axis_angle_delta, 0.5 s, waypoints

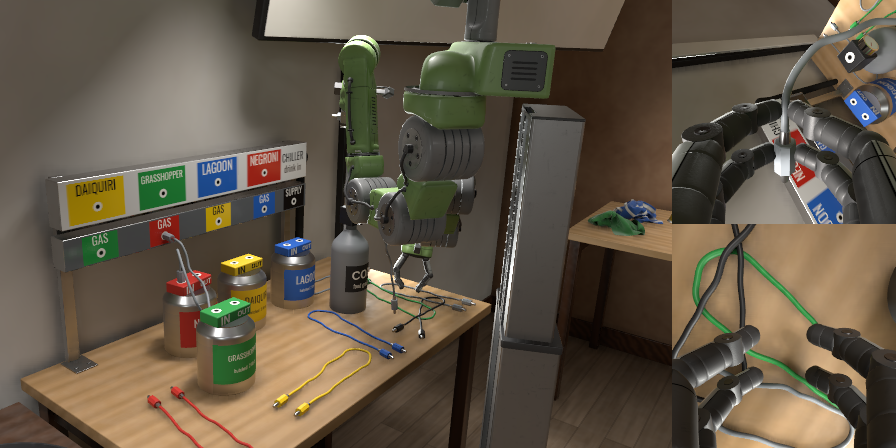R 164 -490 66, 10 20 -97, 99 7 11, 34, tips 18 -25 147, 18 25 146, -18 25 146, -18 -25 147. L 328 -293 582, 19 -78 -59, -6 59 -80, 3, tips 19 9 147, 18 -9 147, -18 -13 146, -18 15 146. Base. Camera 39 1268 767, 19 -94 -28, -98 -21 4

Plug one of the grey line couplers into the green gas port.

right position: 0.0 0.0 0.0; rotation: 0.63 0.77 -0.04 0.1; gripper: 3.3; thumb: 0.0 0.0 0.0; index: 0.0 0.0 0.0; middle: 0.0 0.0 0.0; ring: 0.0 0.0 0.0
left position: 3.2 0.5 9.0; rotation: -0.20 -0.98 0.07 10.7; gripper: 0.0; thumb: 0.0 -1.9 -1.0; index: 0.0 2.6 -1.4; middle: 0.0 2.1 -1.1; ring: 0.0 -2.2 -1.0
base: 0.0 0.0 0.0
